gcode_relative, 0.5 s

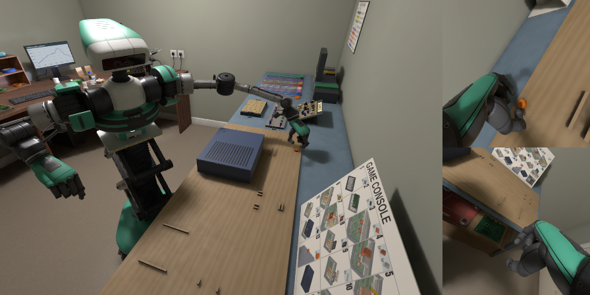R 406 -318 156, -1 1 -100, 91 42 -1, 21, tips 15 22 124, 15 72 125, 6 43 74, -10 40 66, -21 40 59. L 612 597 38, 1 1 -100, -100 0 -1, 18, tips 17 -24 107, 17 -71 108, 7 -43 75, -10 -40 66, -21 -39 60. Base. Camera 1072 -279 644, -64 53 -55, 65 76 -1

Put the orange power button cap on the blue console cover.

T1 G91 G1 X0.0 Y0.0 Z0.0 A0.0 B0.0 C0.0 S21.2
T2 G91 G1 X3.3 Y2.9 Z-9.3 A0.0 B0.0 C0.0 S18.4
